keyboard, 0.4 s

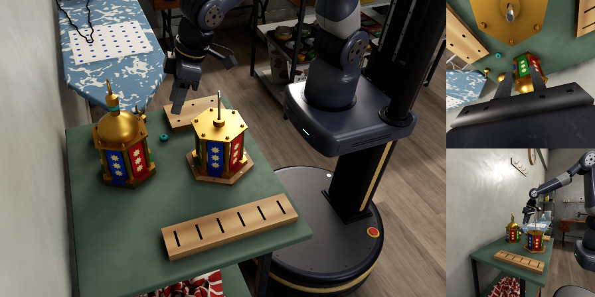R -104 494 678, -30 95 -5, 17 0 -99, 38. Base. Camera 683, 0 68 73, 100 0 0

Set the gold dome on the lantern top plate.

> a87 r5 w35 i1 q8 l6
